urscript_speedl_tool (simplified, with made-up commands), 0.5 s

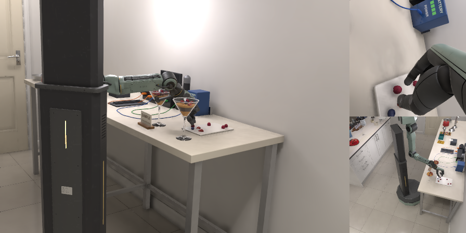R 111 436 1787, 48 87 -12, 27 -1 96, 12, tips 19 34 148, 20 78 150, 8 53 90, -13 48 80. Base. Camera 478, 1 23 97, 100 -5 0

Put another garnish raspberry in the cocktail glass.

speedl(in_tool([0.013, -0.001, 0.020, 0.00, 0.00, 0.00]), a=5)
rq_move(228)
set_thumb([0.000, 0.002, 0.000])
set_index([0.000, 0.000, 0.000])
set_middle([0.000, 0.000, 0.000])
set_ring([0.000, 0.000, 0.000])
set_base([0.000, 0.000, 0.000])
